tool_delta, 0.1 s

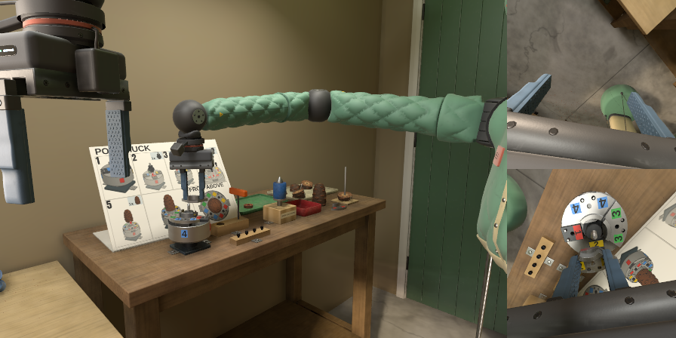R -163 211 905, 1 100 1, -100 1 0, 33. L -170 56 326, 0 100 0, 30 0 95, 110. Base. Camera 350, 0 16 99, 100 1 0

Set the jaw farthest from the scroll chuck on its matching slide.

R504508505499501504490 L499501499 B500500500
